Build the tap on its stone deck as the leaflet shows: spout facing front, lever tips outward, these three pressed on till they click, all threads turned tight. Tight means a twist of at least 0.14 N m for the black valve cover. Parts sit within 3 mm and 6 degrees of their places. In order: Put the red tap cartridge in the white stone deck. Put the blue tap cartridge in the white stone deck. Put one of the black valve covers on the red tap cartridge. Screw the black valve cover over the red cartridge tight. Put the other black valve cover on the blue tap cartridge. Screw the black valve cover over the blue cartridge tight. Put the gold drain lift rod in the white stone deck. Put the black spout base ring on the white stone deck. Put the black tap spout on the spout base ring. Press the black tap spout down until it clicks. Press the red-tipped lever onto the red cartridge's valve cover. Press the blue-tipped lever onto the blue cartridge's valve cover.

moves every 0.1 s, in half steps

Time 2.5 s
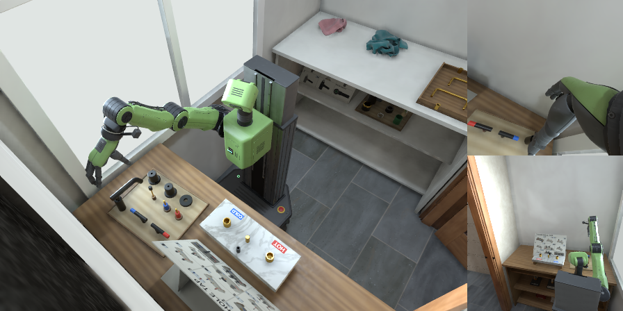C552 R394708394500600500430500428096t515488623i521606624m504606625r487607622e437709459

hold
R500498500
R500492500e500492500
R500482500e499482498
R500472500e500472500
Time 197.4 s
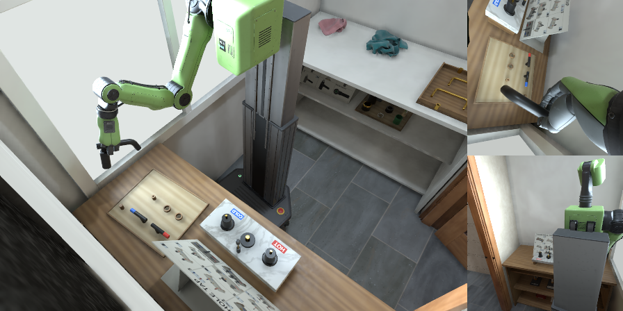C552 R384707428454585526520538410016t516532624i524563625m506564625r490543555e440697476

R502446520493516501500
R502468512496510500500
R500484504
hold
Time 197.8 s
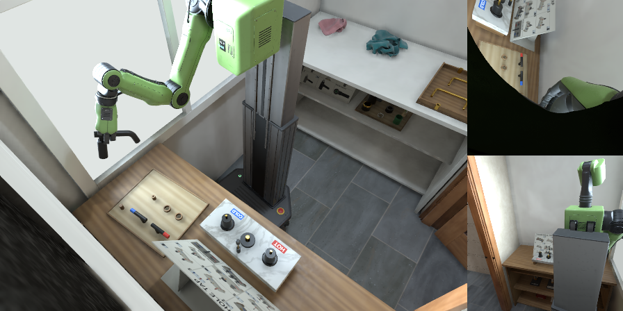C552 R384699431456586526511534407016t516532624i524562625m506564625r490543555e438696476

hold
hold
B500500502
B500500507
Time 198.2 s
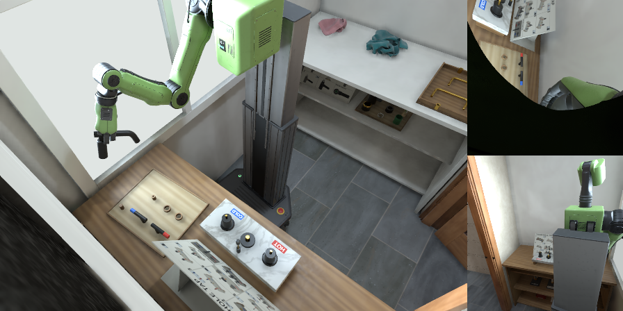C552 R384699430456586526512534407016t515532624i524562625m506564625r490543555e438696476

B500500516
B500500526
B500500534
B500500541
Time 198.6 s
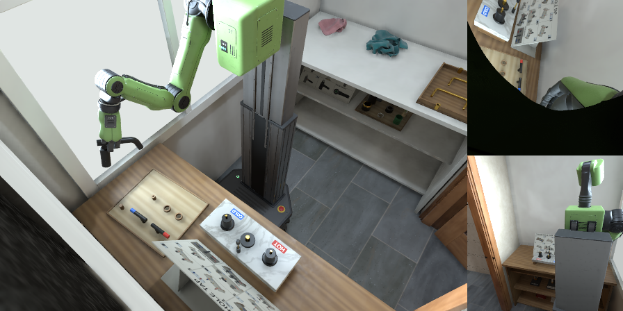C552 R390699419454586522520534408016t515532624i524562625m506564625r490543555e440696470

B500500548
R503498499 B500500555
B500500561
B500500566
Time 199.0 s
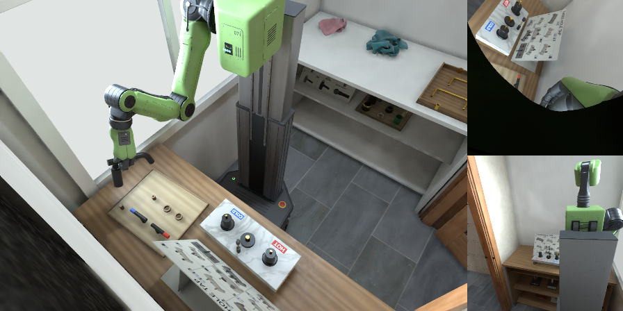C552 R406699399451586514535534413016t516532624i524562625m506564625r490543555e445696459

B500500570
B500500574
R503498500 B500500578
B500500580
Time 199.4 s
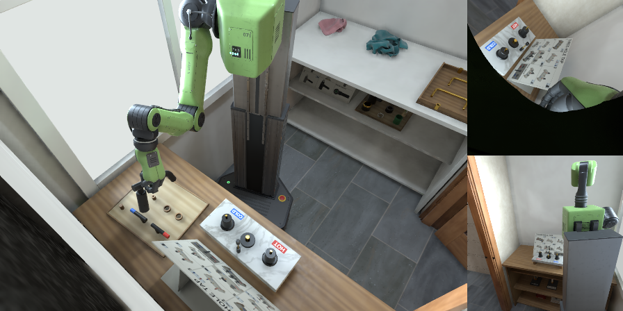C552 R431699377449586502555534423016t516532624i524562625m506564625r490543555e455696444

B500500580
R503496500 B500500581
B500500580
B500500579
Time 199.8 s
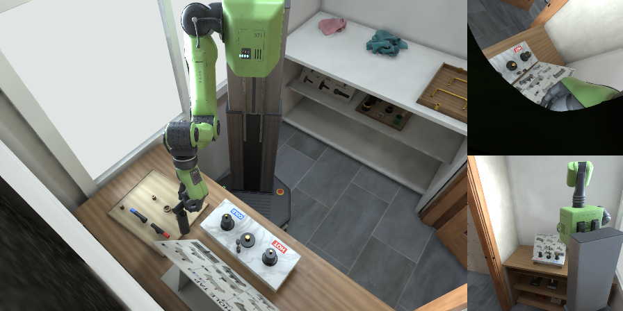C552 R463699360450586489572534439016t516532624i524562625m506564625r490543555e470696431

B500500577
B500500573
B500500569
B500500564
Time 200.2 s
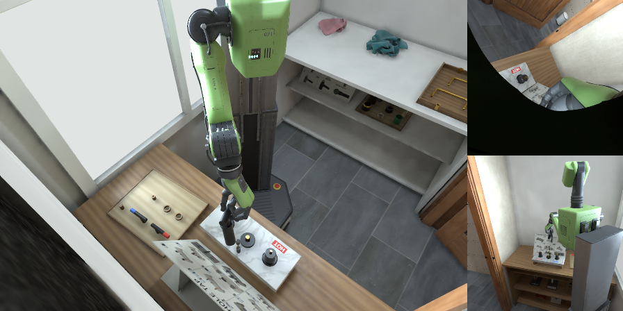C552 R494699352454586479583534457016t516532624i524562625m506564625r490543555e485696423

B500500558
R500498502 B500500551
B500500544
R498498502 B500500537
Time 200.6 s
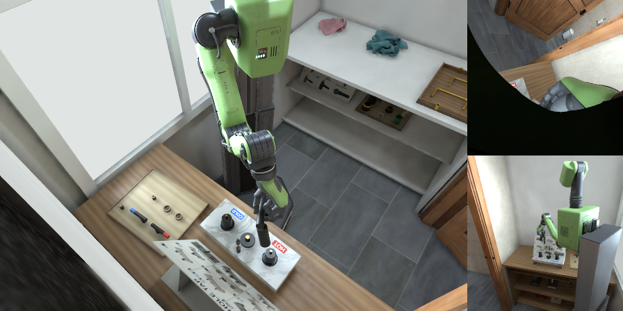C552 R516699351457586472589534470016t516532624i524562625m506564625r490543555e498696420

Rt500522492i497487495 B500500529
B500500521
B500500513
R498496502
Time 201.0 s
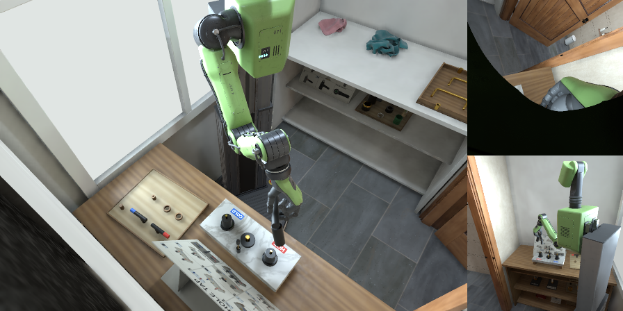C552 R524699351459586469591534475016t515532624i523562625m506564625r490543555e503696419

hold
hold
hold
R502498500
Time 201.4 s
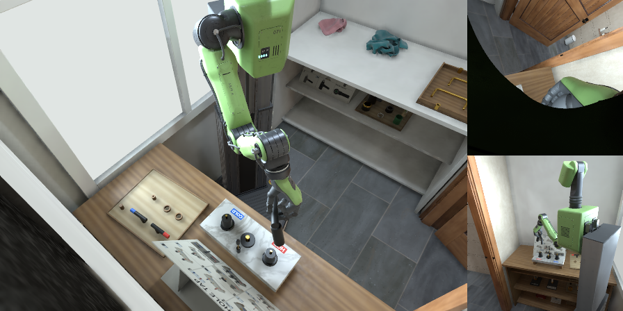C552 R524699352459586470590534475016t515532624i523562625m506564625r490543555e503696419

hold
hold
R500498502
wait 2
R496506504502504500500
R492518508506510500500
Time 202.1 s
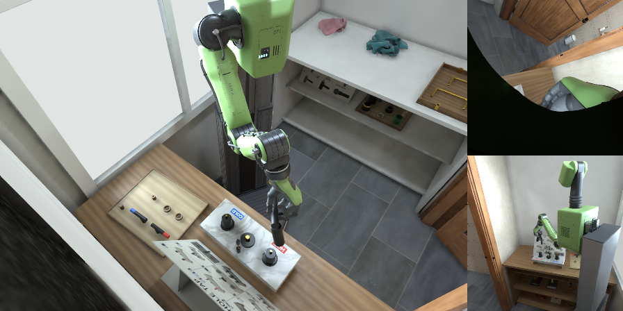C552 R523700352459586471590534474016t515532624i523562625m506564625r490543555e502696419

R484534512510518500500
R480546516514524500500
R478552518518526500500
R476552516518528502500
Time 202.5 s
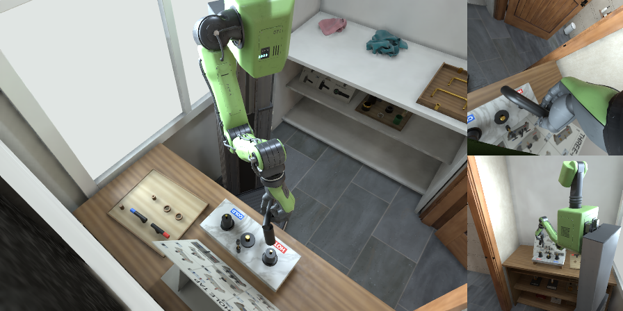C552 R519710355455588487585538463016t515532624i523562625m506564625r490543555e498699421

R476554516518528502500
R476554518518528502500
R476554518516528504500
R476554518516528504500
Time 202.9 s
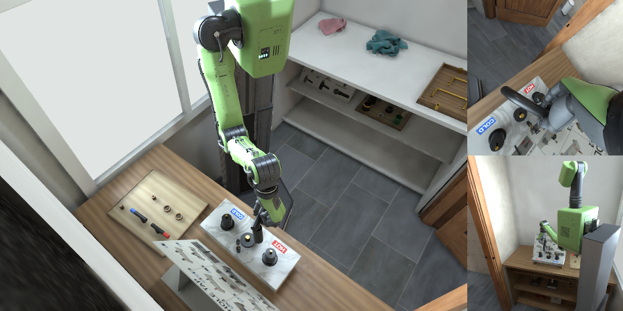C552 R513722360453588509575545451016t515532624i523562625m506564625r490543555e494701424

R476554518514528504500
R478552518512528504500
R484538514510520504500
R488524510506512502500
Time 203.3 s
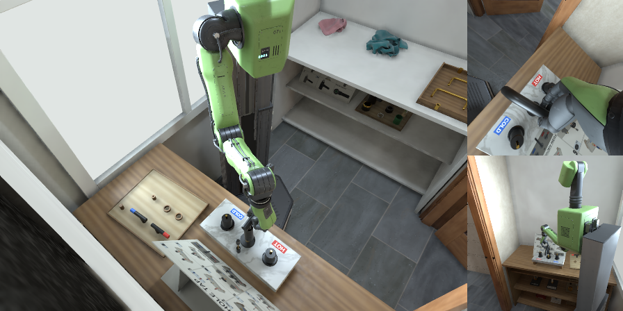C552 R508734364453584527562553443016t515532624i523562625m506564625r490543555e490703426

R496510504502506502500
hold
R502496500500500500500
hold
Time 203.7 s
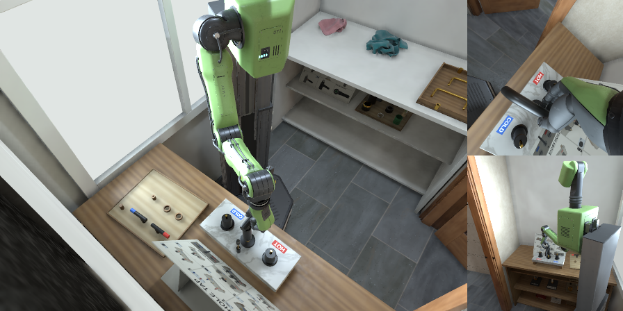C552 R508735365454584529560554441016t515532624i523562625m506564625r490543555e489703426

hold
hold
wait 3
R504502500502502500500
R506510500504506500500
